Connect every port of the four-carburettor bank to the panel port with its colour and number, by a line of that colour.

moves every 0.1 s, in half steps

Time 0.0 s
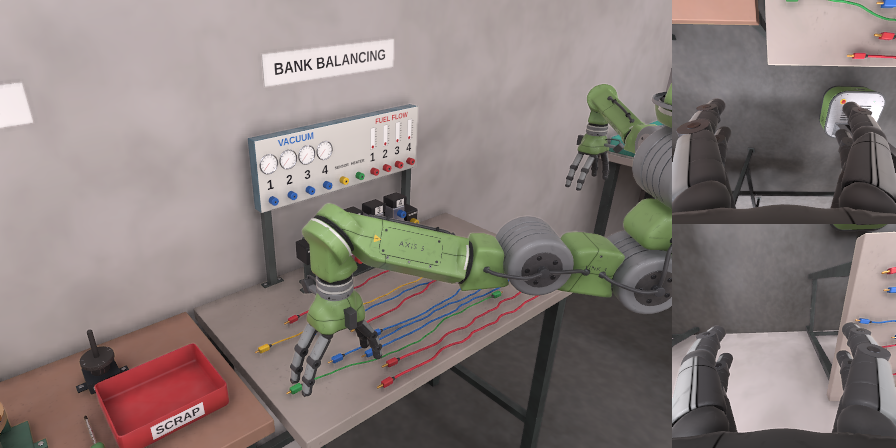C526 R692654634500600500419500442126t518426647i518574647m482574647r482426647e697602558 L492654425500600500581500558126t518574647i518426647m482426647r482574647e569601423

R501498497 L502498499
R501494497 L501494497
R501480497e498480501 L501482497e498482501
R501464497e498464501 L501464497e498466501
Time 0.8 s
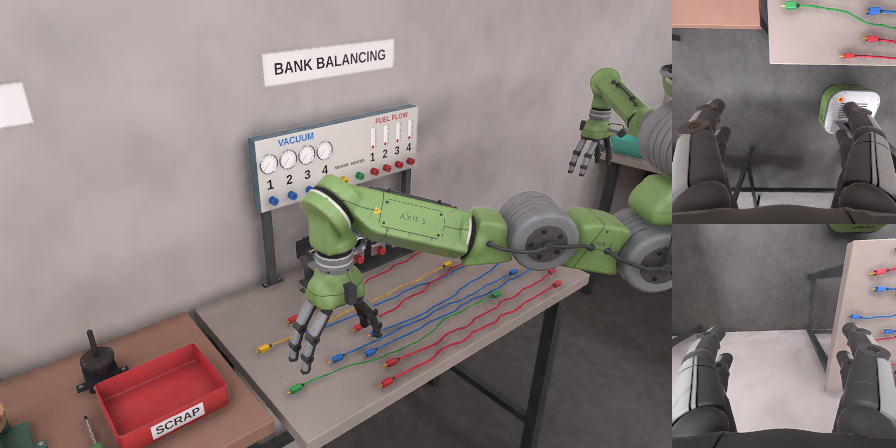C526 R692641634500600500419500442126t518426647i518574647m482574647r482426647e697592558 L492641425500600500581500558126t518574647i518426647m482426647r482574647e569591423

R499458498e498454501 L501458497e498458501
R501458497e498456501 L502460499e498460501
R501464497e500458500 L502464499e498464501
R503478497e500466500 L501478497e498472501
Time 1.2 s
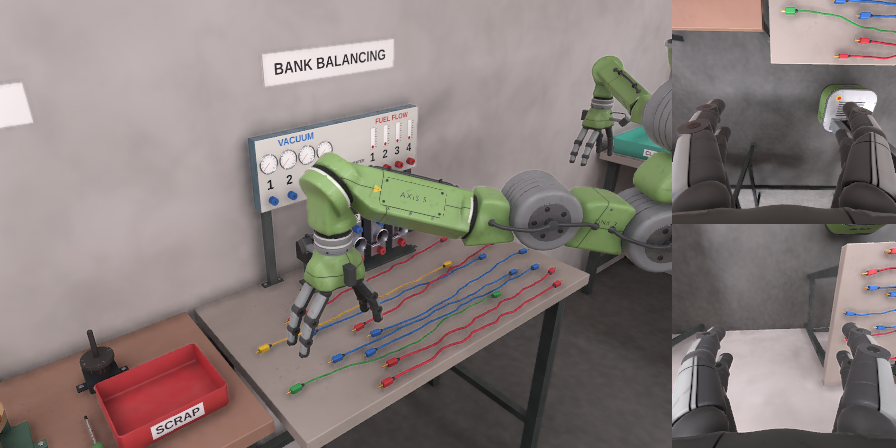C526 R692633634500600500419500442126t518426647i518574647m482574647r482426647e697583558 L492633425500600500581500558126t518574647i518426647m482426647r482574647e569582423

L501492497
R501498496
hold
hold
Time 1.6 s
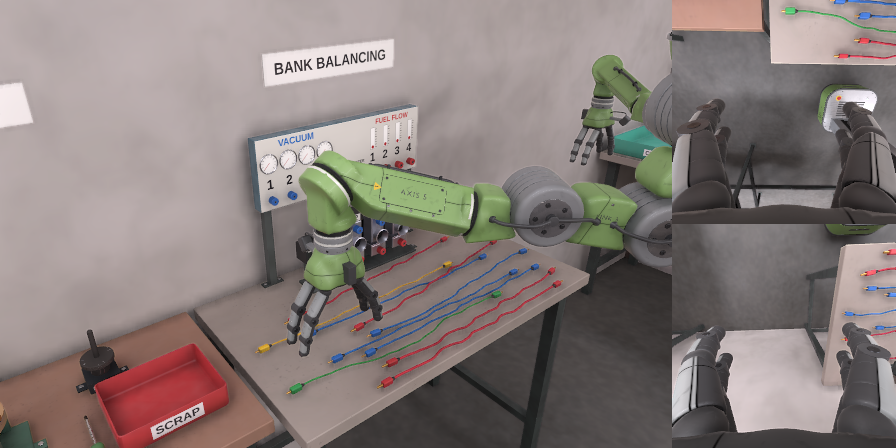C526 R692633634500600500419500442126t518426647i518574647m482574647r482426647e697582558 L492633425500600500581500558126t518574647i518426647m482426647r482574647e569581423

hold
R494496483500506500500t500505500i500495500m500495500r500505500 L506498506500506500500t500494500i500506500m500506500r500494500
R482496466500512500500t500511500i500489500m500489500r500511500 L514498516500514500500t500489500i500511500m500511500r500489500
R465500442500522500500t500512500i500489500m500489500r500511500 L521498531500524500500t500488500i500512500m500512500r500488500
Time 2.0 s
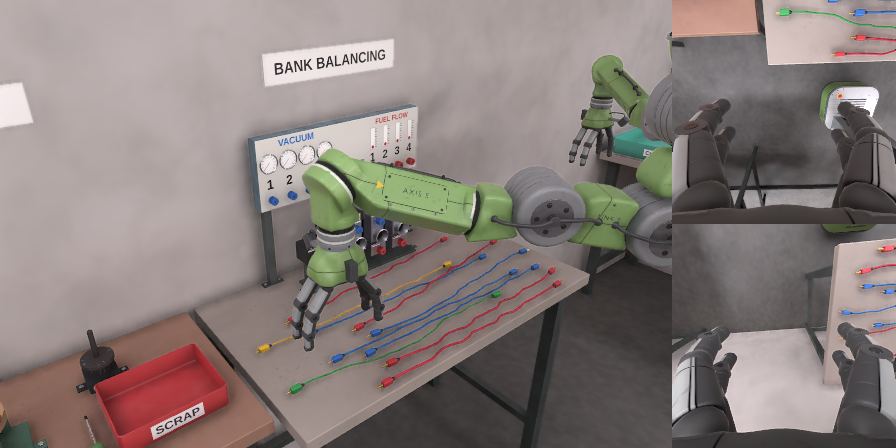C526 R689633630500600500415500447116t518434647i518566647m482566647r482434647e696586556 L494633427500600500585500552116t518566647i518434647m482434647r482566647e570581424

R453500425500532500500t500510499i500489499m500489499r500511499 L525498542500534500500t500491500i500511500m500511500r500489500
R450500422500534500500t500507500i500489500m500489500r500511500 L526500544500536500500t500493500i500511500m500511500r500489500
R454500429498532501500t500505500i500489500m500489500r500511500 L524504538500534500500t500495500i500511500m500511500r500489500
R455502431498532501500t500505500i500488500m500488500r500512500 L523508536502534499500t500495500i500511500m500511500r500489500
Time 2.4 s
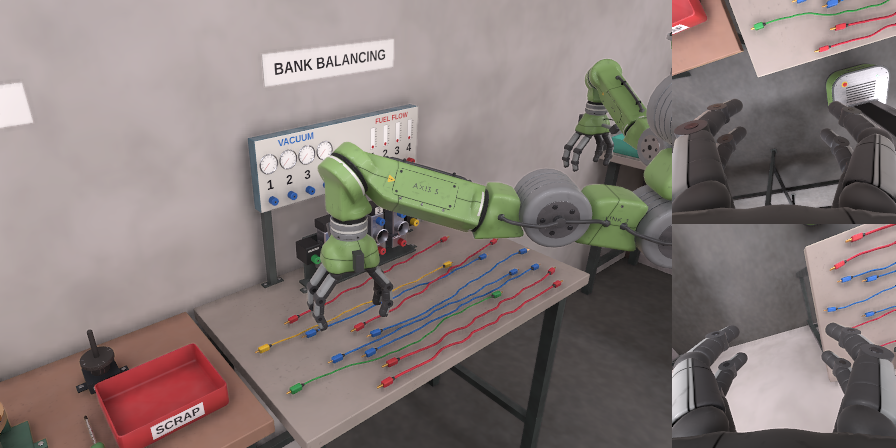C526 R680633617500600501406501466097t518442647i518555647m482555647r482445647e691599545 L498634435500600499595501532096t518557647i518445647m482445647r482555647e575583427

R450504422498536501500t500506500i500489500m500489500r500511500 L525514542502538499500t500494500i500511500m500511500r500489500
R446508413498540501500t500507500i500489500m500489500r500511500 L525522542500540500500t500493500i500511500m500511500r500489500
R444514412498542501500t500508500i500488500m500488500r500512500 L525530540500542500500t500492500i500511500m500511500r500489500
R444522414498542501500t500509500i500488500m500488500r500512500 L523536536500544500500t500491500i500512500m500512500r500488500
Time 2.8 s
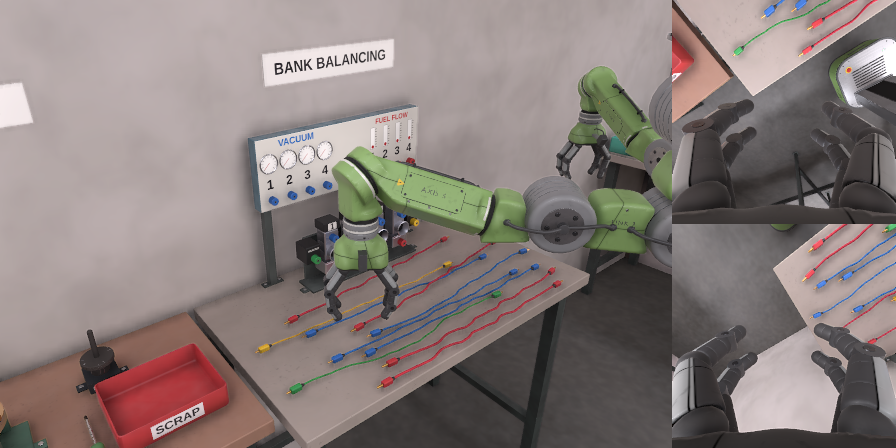C526 R667636598501600501400501497072t518452647i518540647m482540647r482460647e687601530 L504639445500600500600500499073t518548647i518460647m482460647r482540647e579587430

R446530417498542501500t500509500i500488500m500488500r500512500 L522542533500544500500t500491500i500512500m500512500r500488500
R446538419496540501500t500509500i500488500m500488500r500512500 L519544531502542499500t500491500i500512500m500512500r500488500
R448546423496540501500t500510500i500488500m500488500r500512500e495508468 L519546529502542499500t500491500i500512500m500512500r500488500e510538509
R451552426499542503500t500512500i500488500m500488500r500512500 L519548529500542500500t500488500i500512500m500512500r500488500
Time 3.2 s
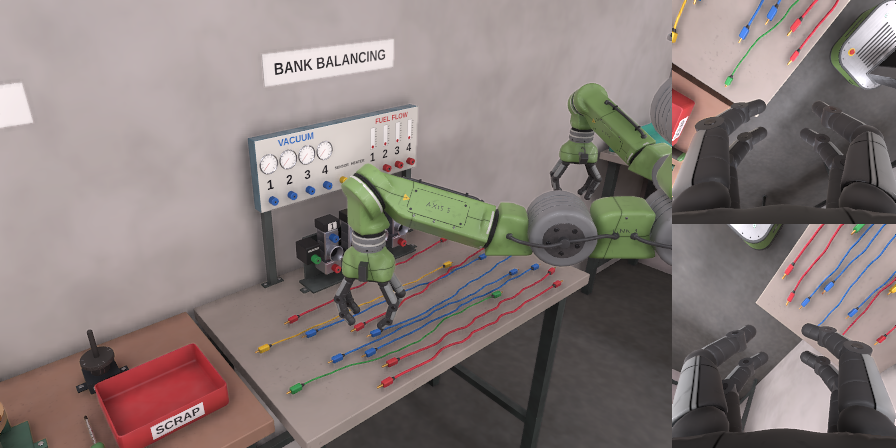C526 R655644581501600500404501527047t518463647i518526647m482526647r482474647e685605516 L508649452500600500595500468048t518537647i518473647m482473647r482527647e582594432

R453556425501540502500t500512500i500494500m500494500r500506500 L518548528500544500500t500488500i500506500m500506500r500494500
R455556427500540500500t500512500i500495500m500495500r500505500 L517546526500544500500t500487500i500505500m500505500r500495500
R454558429500540500500t500507499i500497499m500497499r500503499 L517548524500542500500t500493499i500503499m500503499r500497499
R455560431501540502500t500508497i500485495m500485495r500515495 L517548524500542500500t500491497i500516495m500516495r500484495
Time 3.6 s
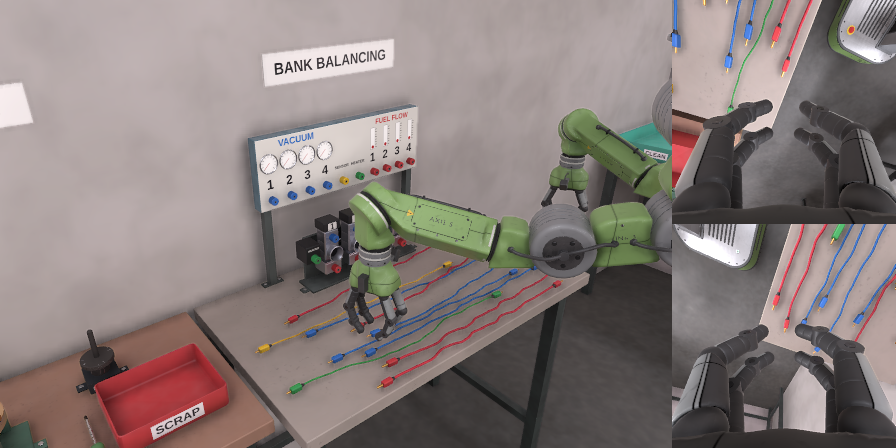C526 R645657566501600501416500554028t518476646i518520646m482520646r482480646e686611504 L511660458500600500580499440028t518524647i518480647m482480647r482520647e584601434

R455562431499540503500t500503500i500499500m500499500r500501500 L517550524500544500500t500496500i500501500m500501500r500499500
R458560434498540501500t500503500i500495499m500495499r500505499 L516548526501542502500t500495499i500506498m500506498r500494498
R461556437498538501500t500511497i500488495m500488495r500512495 L514544523501540502500t500488497i500513495m500513495r500487495
R467548448501534502500t500501501i500504501m500504501r500496501 L513536519500536500500t500500501i500496501m500496501r500504501
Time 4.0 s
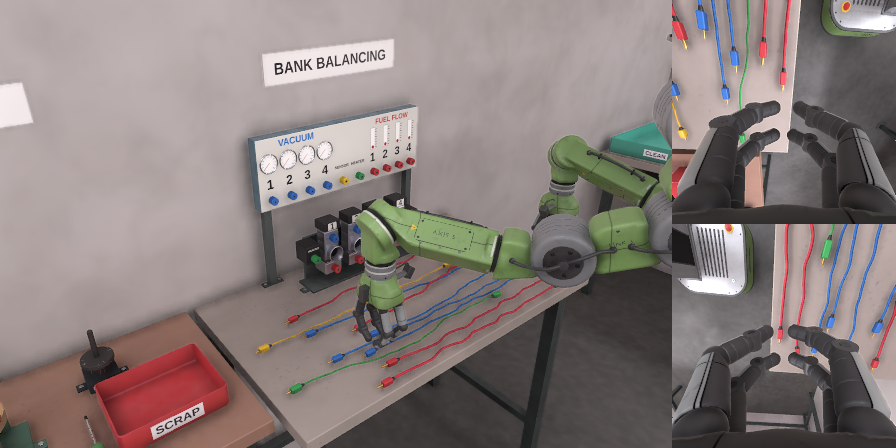C526 R635669553501600500435500576009t518484644i518509643m482509643r482491643e686615497 L514670463500600499558500419006t518514644i518492643m482492643r482508643e586606435

R479534463501524502500t500499501i500507502m500507502r500493502 L511526513500526500500
R488518477501514502500 L507514508502516499500i500488504m500488504r500512504
Re499458498 L505504502
R501500497498502501500
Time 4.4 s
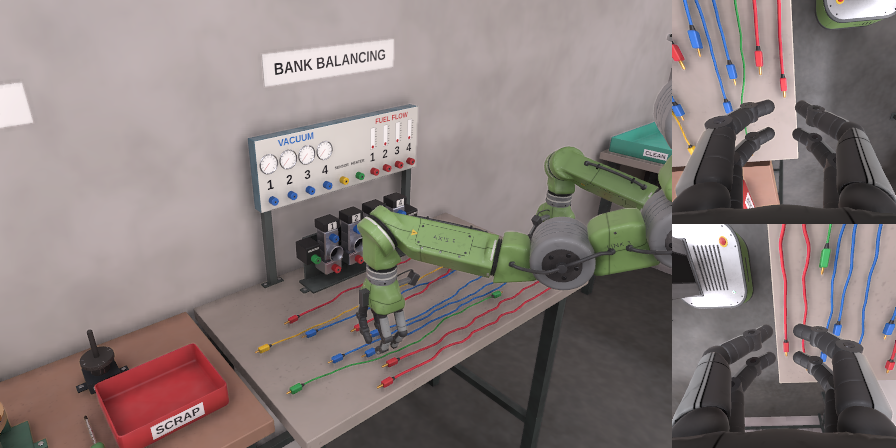C526 R633673549500600501442500581022t518481646i518519646m482519646r482481646e687617494 L515673464501600500549500413022t518520647i518481646m482481646r482519646e586608436

hold
hold
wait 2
Re503456497 L504496499
R504498499
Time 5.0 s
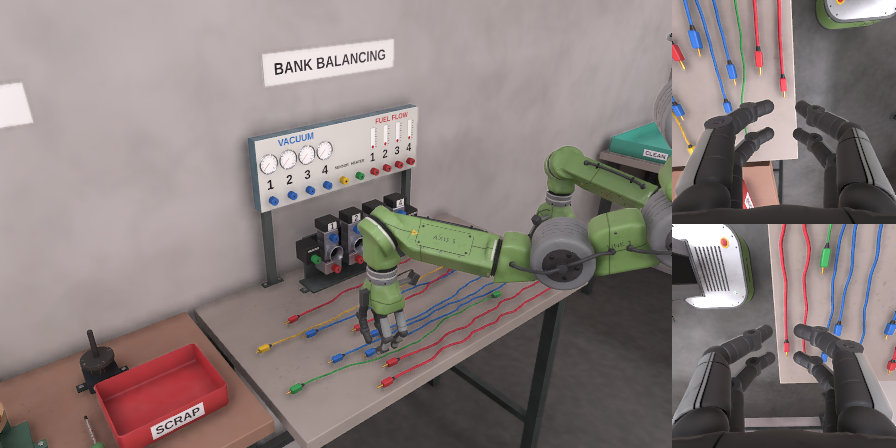C526 R633673549500600500442500582023t518480646i518519646m482519646r482481646e687616494 L515673464500600500550500413023t518520647i518481647m482481647r482519647e587608436

hold
R502498499
Re501456497
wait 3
B503501500
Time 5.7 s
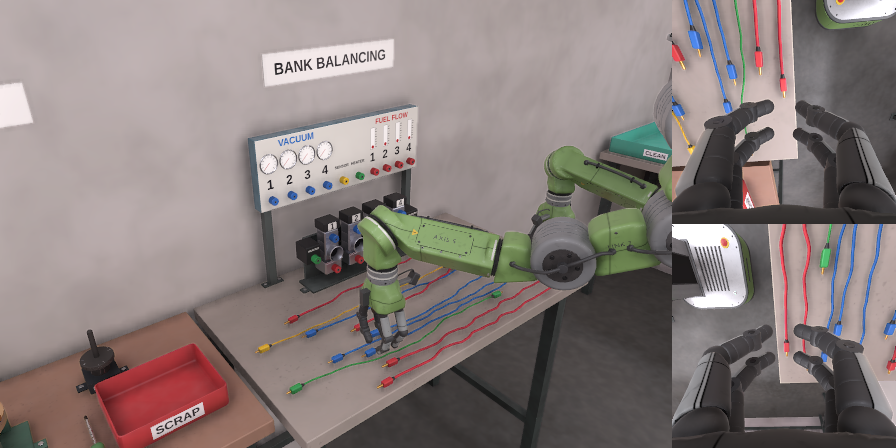C526 R633673549500600500442500582023t518480646i518519646m482519646r482481646e687616494 L515673464500600500550500413023t518520647i518481647m482481647r482519647e587608436

B511505500
B520509501
R497502503500500500500 B529513501
B537516501
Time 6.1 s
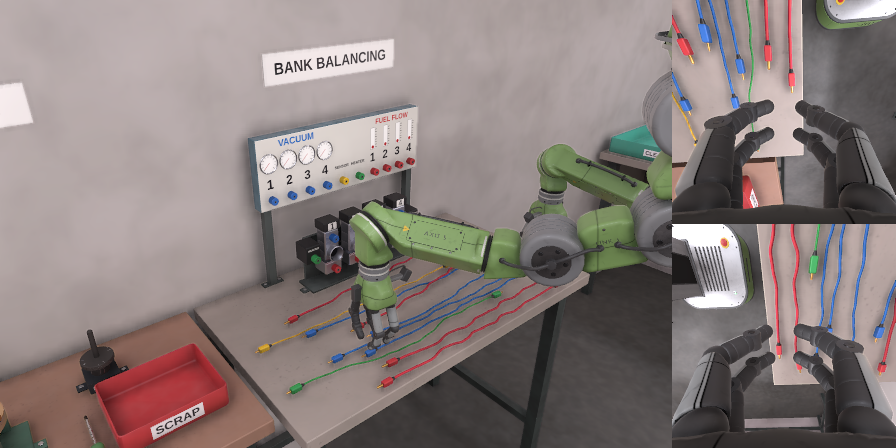C526 R627672553500600500442500581023t518480646i518519646m482519646r482481646e680616498 L509672467500600500550500413023t518520647i518481647m482481647r482519647e580608440

B544519501
B548521501
B552522501
B554523501
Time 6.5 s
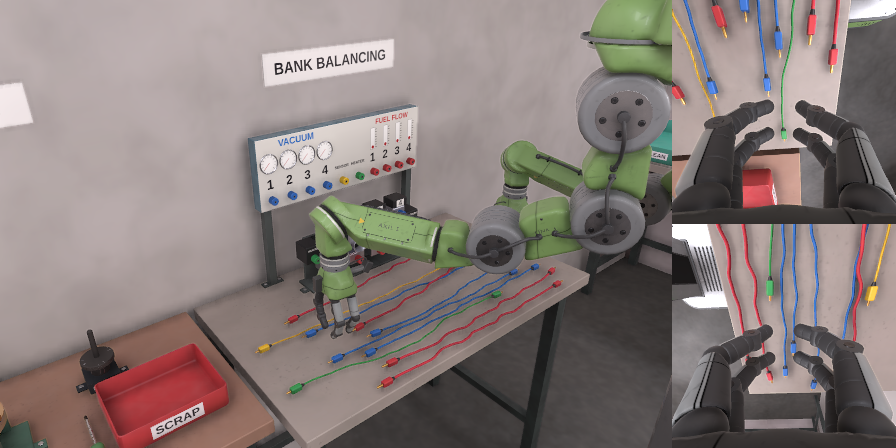C526 R607673564500600500442500581023t518480646i518519646m482519646r482481646e661616510 L489673479501600500550500413023t518520647i518481647m482481647r482519647e561608451

B555523502
B553523502
B551522501
B547520501
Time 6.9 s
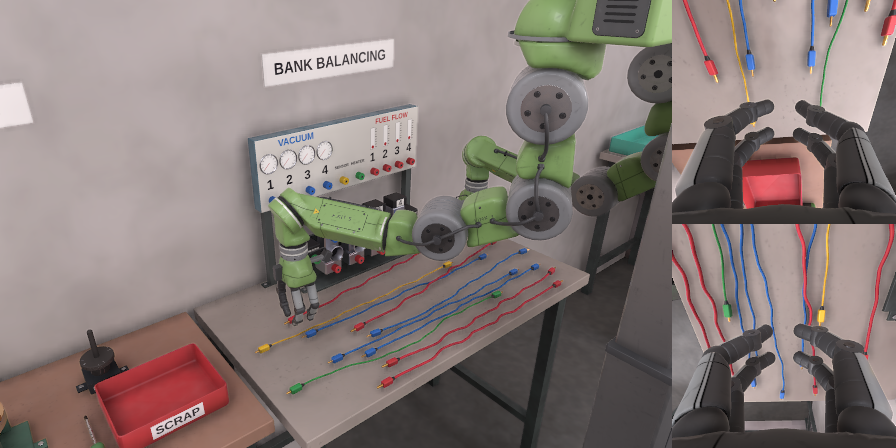C526 R585673577500600500441500581023t518480646i518519646m482519646r482481646e640616522 L468673491501600500550500414023t518520647i518481647m482481647r482519647e540608463

B541518501
B534515501
B526512501
B518508501
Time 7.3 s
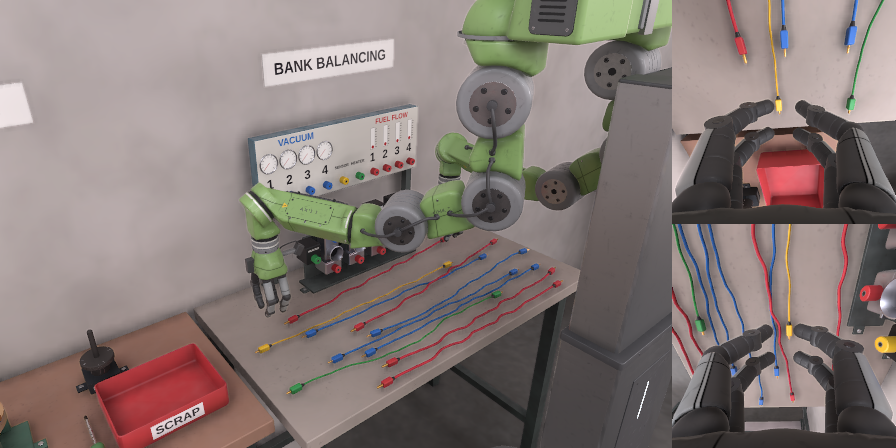C526 R571673585500600500441500581023t518480646i518519646m482519646r482481646e626617530 L454673498501600500551499414023t518520647i518481647m482481647r482519647e526608471

B509504500
hold
hold
R504498499
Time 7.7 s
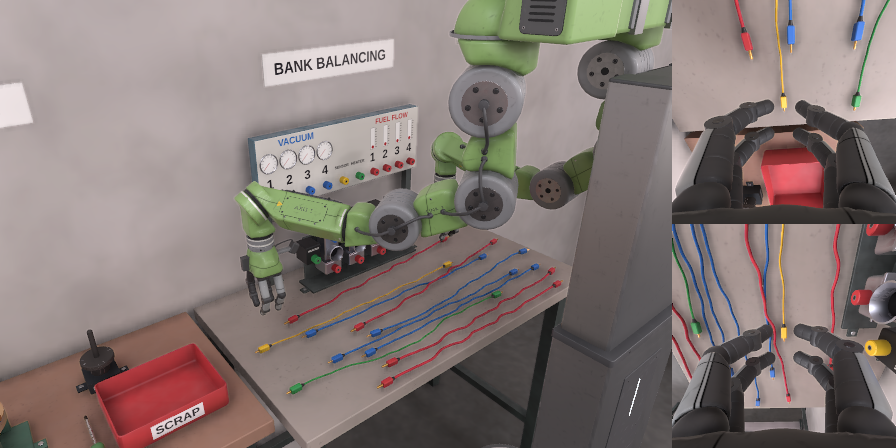C526 R569673586500600500441500581023t518480646i518519646m482519646r482481646e624617531 L452672500500600500551500414023t518520647i518481647m482481647r482519647e524608472

hold
hold
hold
hold
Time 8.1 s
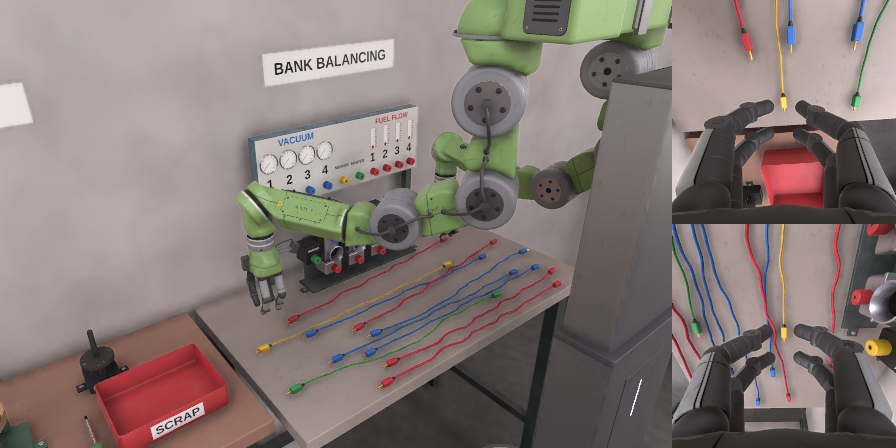C526 R569673586500600500441500581023t518480646i518519646m482519646r482481646e623616532 L452673500500600500551500414023t518520647i518481647m482481647r482519647e524608472

hold
hold
R504510499 L504508499
R502524499 L503522501
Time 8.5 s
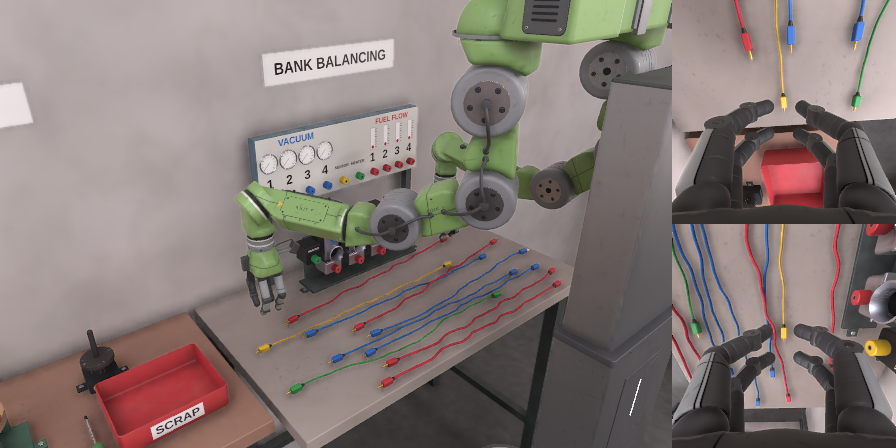C526 R569673586500600500441500581023t518480646i518519646m482519646r482481646e623617532 L452673500500600500551500414023t518520647i518481647m482481647r482519647e524608472

R502544499 L501542502
R503556501 L501556502
R504560499 L502560499
R502554499 L504554499501500502500
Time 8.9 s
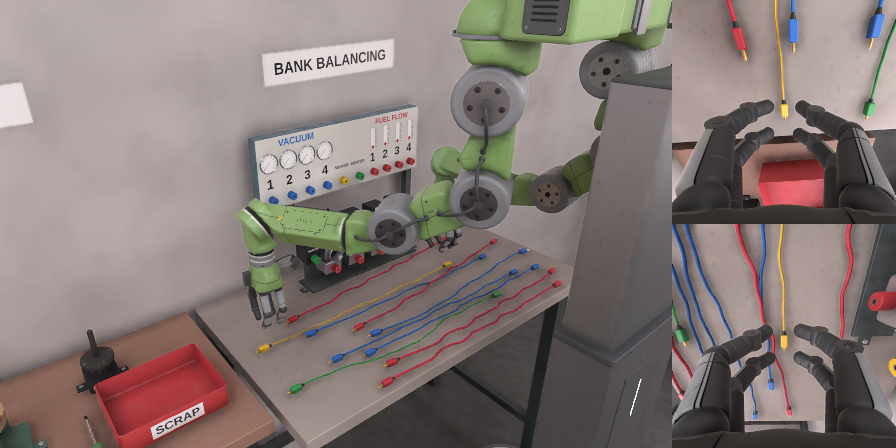C526 R569684586500600500441501581023t518480646i518519646m482519646r482481646e623619532 L452684500501600500551499414023t518520647i518481647m482481647r482519647e523611473

R502540499 L504538499
R504524499 L504524499
R502510499 L502508499
hold
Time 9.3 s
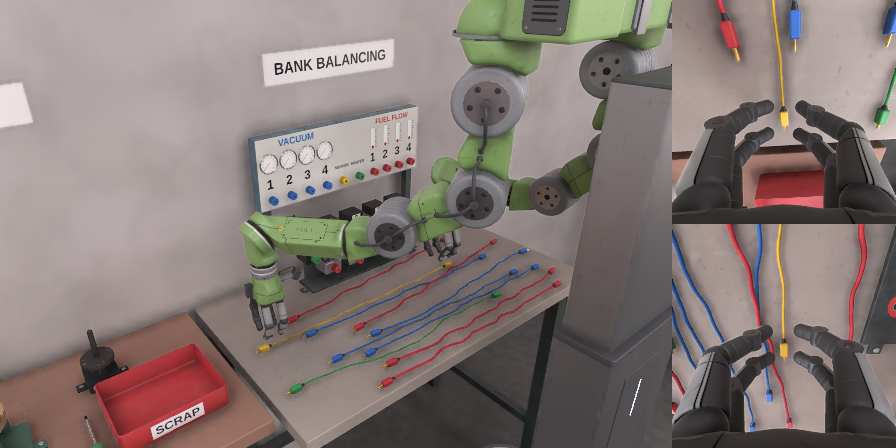C526 R569691586500600500441500581023t518480646i518519646m482519646r482481646e623621532 L452690500500600500551500414023t518520647i518481647m482481647r482519647e522612473

L502498499
hold
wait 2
R503510501 L503508501500496500500
R501522502 L503522503501490502500
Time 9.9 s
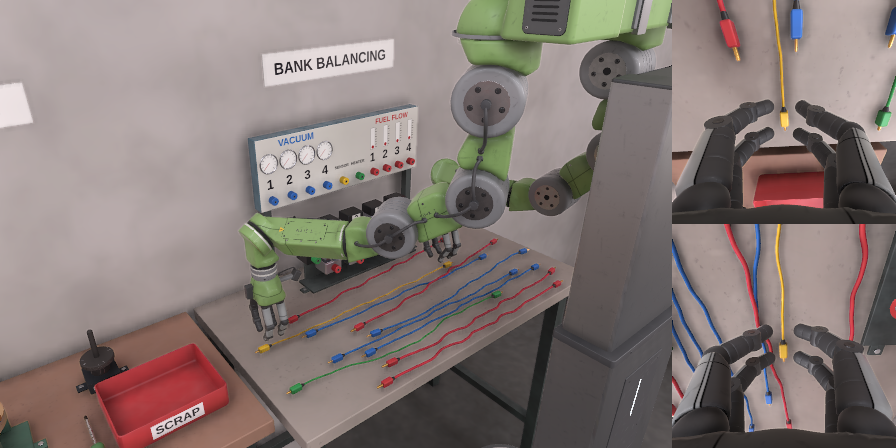C526 R569691586500600500441500581023t518480646i518519646m482519646r482481646e623621532 L452691500500600500551500414023t518520647i518481647m482481647r482519647e522612473

R499538503 L504538505501486502500
R499546504 L503546503500486500500t500496500i500503500m500503500r500497500
R501540502 L503540501t500494500i500505500m500505500r500495500
R502524499 L502526499
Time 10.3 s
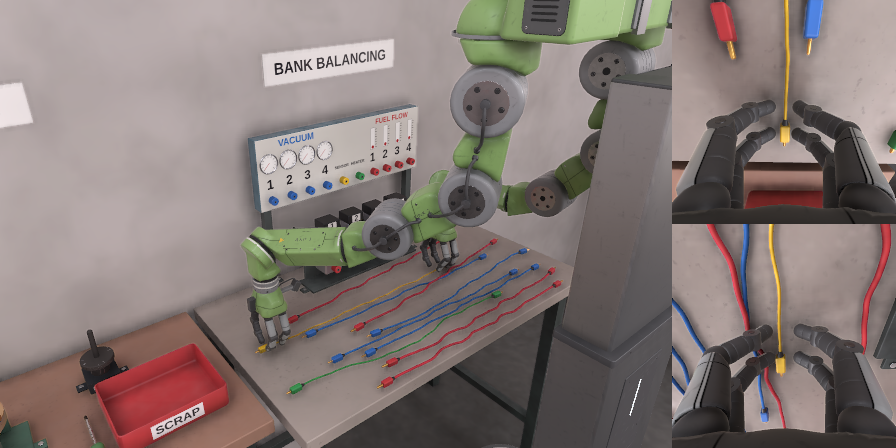C526 R568701587500600500441501581023t518480646i518519646m482519646r482481646e622622534 L452701501500600500559500419016t518516647i518484647m482483647r482517647e520614474

R504510494 Lt500494500i500505500m500505500r500495500
R509502495t500502500i500498500m500498500r500502500 Lt500494500i500505500m500505500r500495500
R515500501t500504500i500495500m500495500r500504500 Lt500494500i500505500m500505500r500495500
R522500507t500504500r500504500 L504498499t500494500i500505500m500501500r500499500
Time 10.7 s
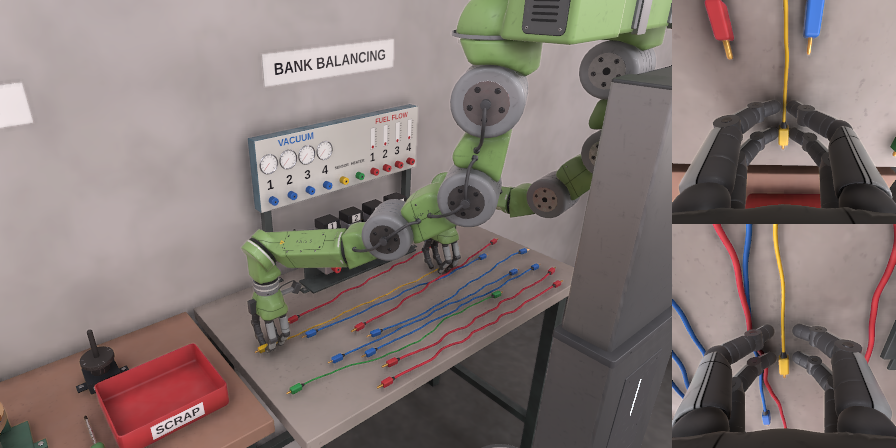C526 R570701587500600500441500581018t518483646i518517646m482516646r482483646e622623533 L452701501500600500559500419004t518509647i518489647m482487647r482513647e520614474

R517500507t500504500i500495500m500495500r500504500 Lt500494499i500505500
R508500504t500504500i500495500m500495500r500504500 Lt500494499i500505500m500500499r500500499
Rt500504500i500495500m500495500r500504500 Lt500494499i500506499
Rt500504500i500495500m500498500r500499500 Lt500494499i500507499
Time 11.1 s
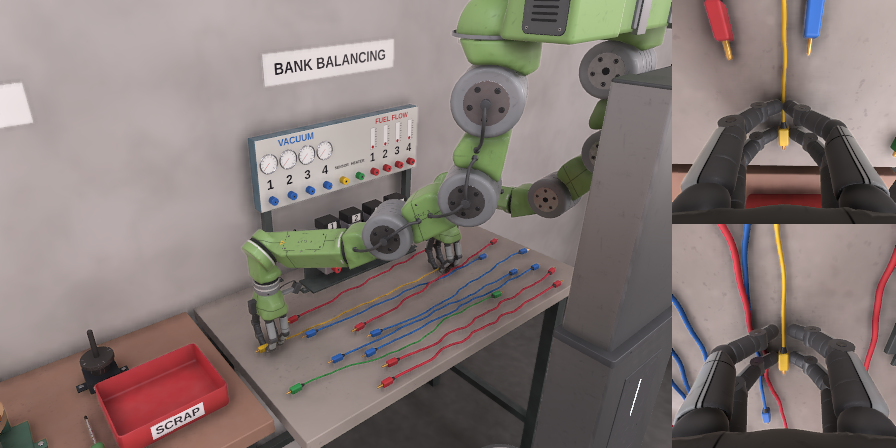C526 R571702588500600500441500581007t518488646i518511647m482513647r482486647e623623533 L452701501500600500558500419000t518506648i518491648m482486647r482514647e520614474

Rt500504500i500495500m500501500 Lt500498499i500508499
Rt500504500i500495500 Lt500488494i500517492m500516494r500485494
Rt500504500i500495500 Lt500478487i500531481m500530485r500471485
Rt500505500i500495500 Lt500469480i500540470m500539475r500461475
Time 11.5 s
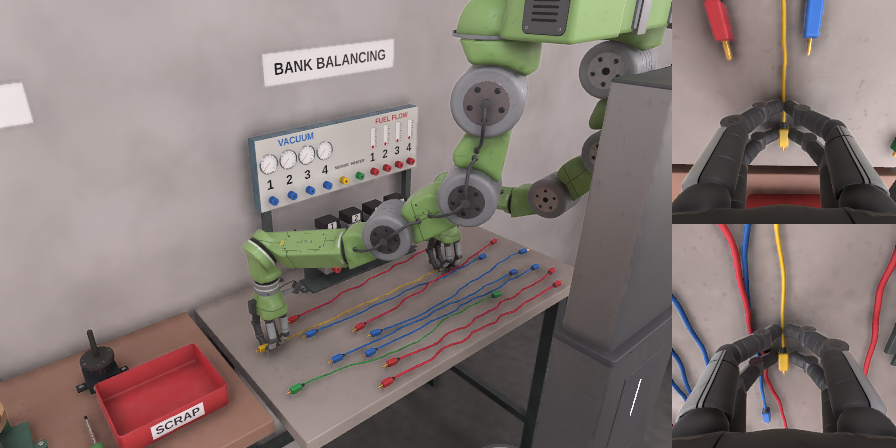C526 R571702588500600500441500581000t518491647i518507647m482514647r482485647e623623533 L452701501500600500558500419000t518506648i518492648m482488646r482512646e520614474

Rt500505500i500494500
Rt500506499i500493499 Lm500537476r500463476
Rt500509496i500488494m500489496r500510497 Li500538472
Rt500520489i500473483m500474487r500525488
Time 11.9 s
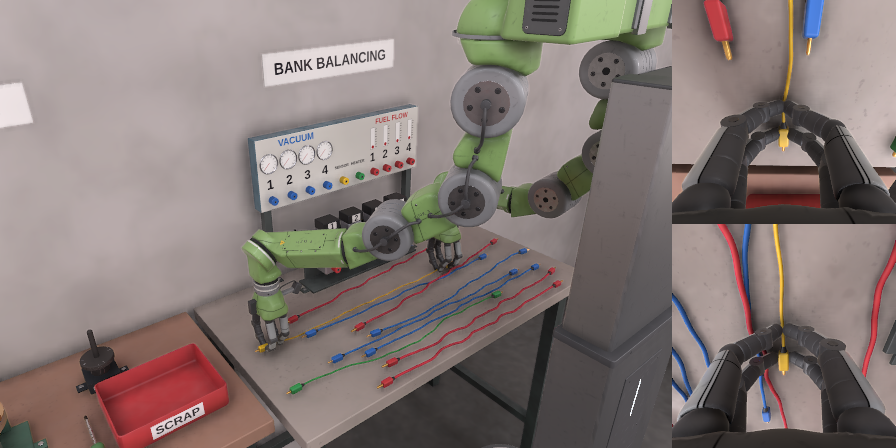C526 R571701588500600500441500581000t518492648i518507648m482512646r482486646e623623533 L452701501500600500558500419000t518505647i518494647m482489646r482511646e520614474

Rt500529482i500461471m500462477r500537478
Rt500530481i500459469m500462475r500538476
Ri500461472r500537477
Rt500526483m500463476 L502498499
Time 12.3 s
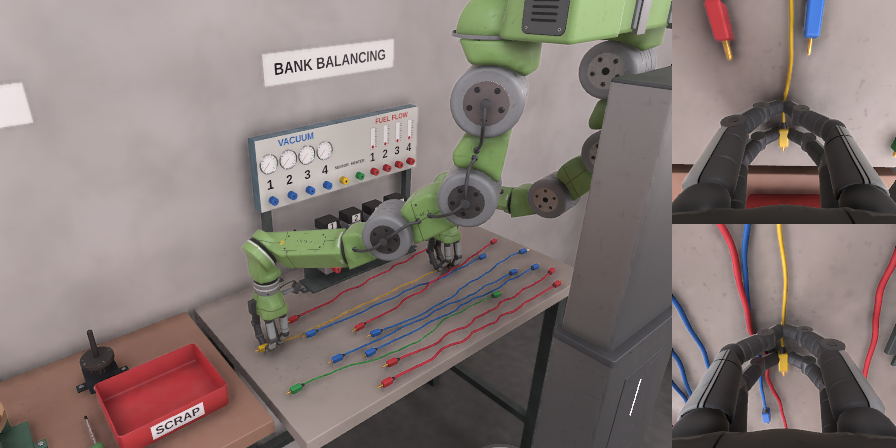C526 R571702588500600500441500581000t519495646i518504646m482510646r482487646e623623533 L452702501500600500558500419000t518505647i518494647m482489646r482511646e520614474

Ri500463472 L502492499
R502494499 L502476499
R502488499500498500500 L502454499500502500500
R502482499500490500500 L502424499500510500500
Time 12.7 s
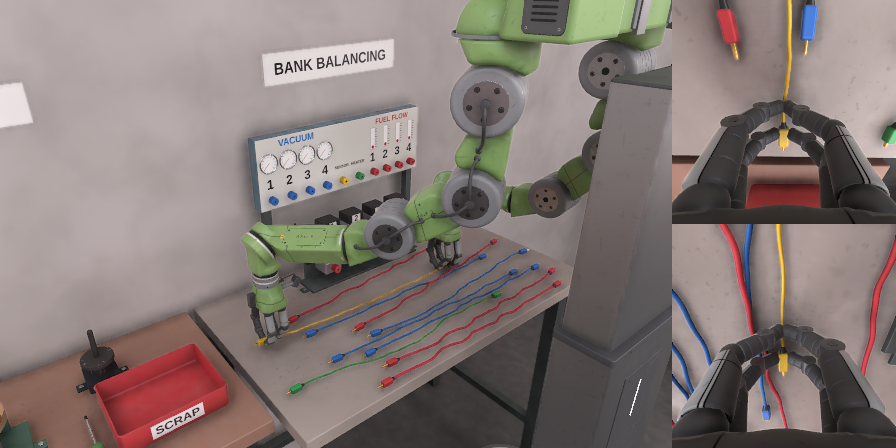C526 R571700588500600500440500580000t519495646i518504646m482510646r482487646e623623533 L452695501500600500557500418000t518505647i518494647m482489646r482511646e522613474

R502480499501482502500 L504402501500518500500
R504478499500474500500 L508394504500526500500
R504478499500470500500 L514396510500530500500
R503478501500468500500 L530404525500532500500
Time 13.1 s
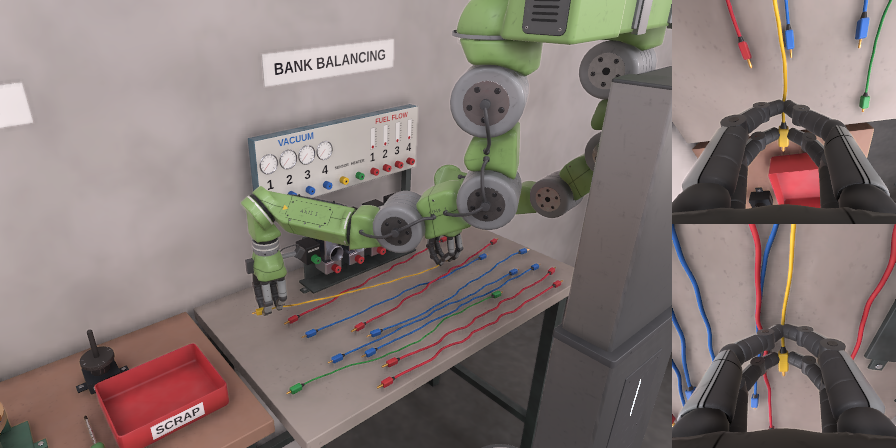C526 R571696588500600500426500567000t519495646i518504646m482510646r482487646e624622532 L454674503499600501541501409000t518505647i518494647m482489646r482511646e525609473

R502480499500468500500 L547416543499534498500
R502478499500466500500 L562430555497534499500
R503478501500466500500 L568440561499532498500
R501478504500468500500 L571448564499532498500
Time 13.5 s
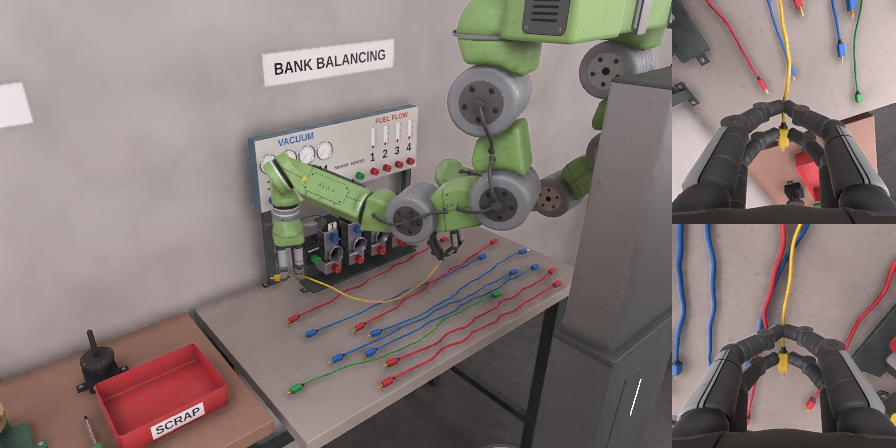C526 R571691588500600500412500547000t519495646i518504646m482510646r482487646e624622532 L466660514499600500518500402000t518504647i518494647m482489646r482511646e532605474

R499480504500468500500 L574454565499534498500
R496480506500468500500 L575456569499534498500e522488515
R496480506500468500500 L575460569499532498500e519490517
R494480508500468500500 L576462571501532497500
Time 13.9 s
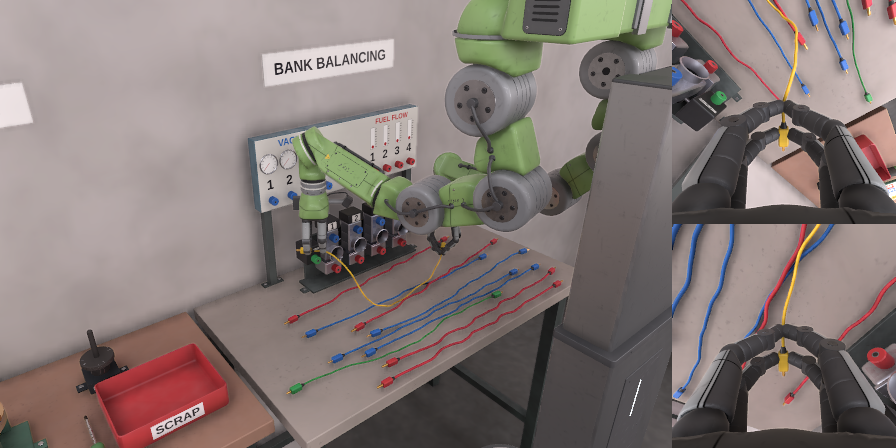C526 R571688589500600500404500528000t519495646i518504646m482510646r482487646e623621533 L480652526499600500497500400000t518504647i518494647m482489646r482511646e538603477

R496480508500468500500 L578464570501534497500
R496480508500468500500 L578466570499534498500
R496480508500468500500 L578466570499532498500
R495480510500468500500 L576466571499532498500
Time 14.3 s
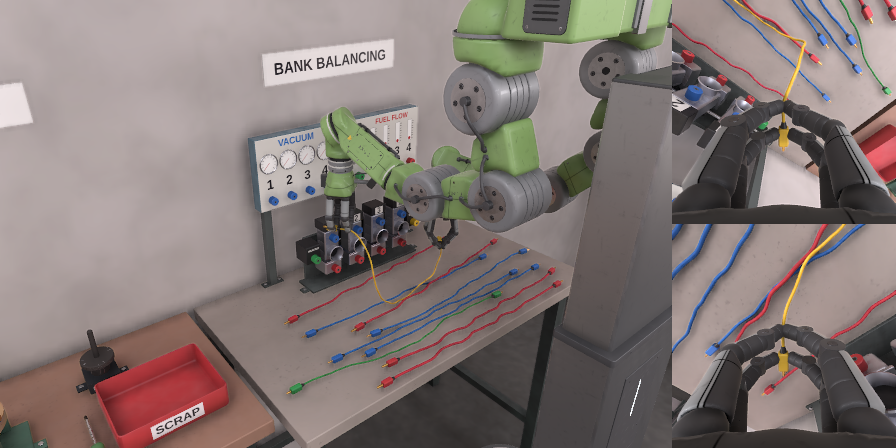C526 R569683591500600500400500501000t519495646i518504646m482510646r482487646e622620534 L498643543499600499471499404000t518504647i518494647m482489646r482511646e541599481

R497482510500468500500 L574468572502532499500
R494482508500468500500 L570468573502532499500
R494482508500468500500 L569468576501532497500
R494482508500468500500 L564470579499532498500
